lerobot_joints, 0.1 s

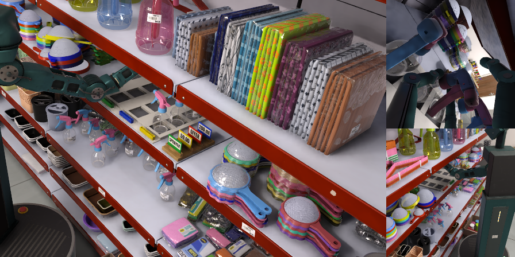R joints -48 59 60 -36 -69 111, 672 353 473, 83 -50 -24, -34 -80 49, 66, tips 0 -25 152, 63 37 152, -22 13 154. Torso joints 527. Base. Camera 940 -1126 1315, -14 82 -56, 96 25 12
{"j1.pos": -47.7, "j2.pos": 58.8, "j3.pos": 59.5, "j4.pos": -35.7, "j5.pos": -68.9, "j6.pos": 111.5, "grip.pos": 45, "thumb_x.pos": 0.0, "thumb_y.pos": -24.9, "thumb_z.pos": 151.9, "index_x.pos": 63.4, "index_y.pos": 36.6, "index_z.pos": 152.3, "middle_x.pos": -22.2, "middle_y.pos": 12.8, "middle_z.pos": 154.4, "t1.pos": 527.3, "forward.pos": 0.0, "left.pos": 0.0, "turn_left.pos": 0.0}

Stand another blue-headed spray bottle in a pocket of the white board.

{"j1.pos": -47.8, "j2.pos": 59.1, "j3.pos": 58.8, "j4.pos": -36.3, "j5.pos": -68.8, "j6.pos": 112.2, "grip.pos": 35, "thumb_x.pos": 0.0, "thumb_y.pos": -20.7, "thumb_z.pos": 150.6, "index_x.pos": 64.0, "index_y.pos": 36.4, "index_z.pos": 152.4, "middle_x.pos": -16.5, "middle_y.pos": 9.4, "middle_z.pos": 152.2, "t1.pos": 527.2, "forward.pos": 0.3, "left.pos": 0.0, "turn_left.pos": 0.0}
